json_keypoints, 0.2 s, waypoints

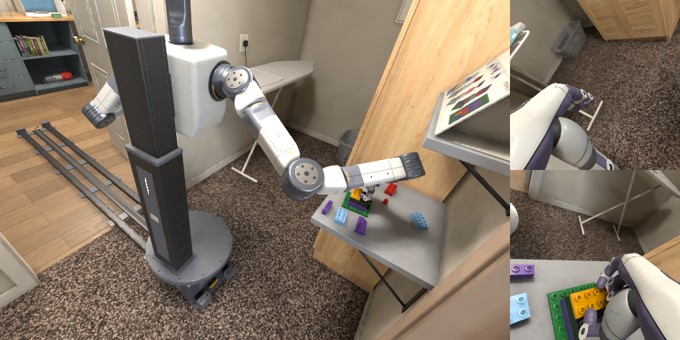R 225 -656 49, -1 1 -100, 67 74 0, 20, tips 17 22 107, 17 69 107, 6 45 63, -10 43 56, -22 42 51. L 320 300 -10, 0 0 -100, -77 64 0, 96, tips 15 12 123, 21 -106 124, 4 -106 125, -13 -107 122, -28 -104 102. Camera -552 -631 610, 71 37 -60, 53 -85 10
{"right": {"points": [226.7, -656.6, 168.8, 211.7, -670.4, 48.9, 238.2, -640.9, 48.8], "thumb": [17.3, 22.3, 106.7], "index": [17.2, 68.7, 107.4], "middle": [6.5, 45.1, 63.1], "ring": [-10.3, 42.6, 55.7], "little": [-22.0, 41.8, 51.1]}, "left": {"points": [319.4, 300.2, 109.5, 275.1, 337.6, -10.5, 364.0, 263.1, -10.5], "thumb": [15.0, 12.0, 123.1], "index": [21.1, -105.6, 124.2], "middle": [4.0, -106.2, 125.3], "ring": [-12.6, -106.9, 121.5], "little": [-28.2, -104.4, 102.2]}}

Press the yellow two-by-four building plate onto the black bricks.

{"right": {"points": [226.6, -656.6, 182.3, 209.5, -672.9, 62.5, 240.3, -638.7, 62.3], "thumb": [16.3, 18.5, 107.1], "index": [16.3, 74.9, 107.3], "middle": [6.5, 44.6, 68.6], "ring": [-10.3, 42.1, 58.7], "little": [-21.5, 40.3, 53.6]}, "left": {"points": [319.4, 300.4, 109.3, 275.0, 337.8, -10.7, 363.9, 263.2, -10.7]}}
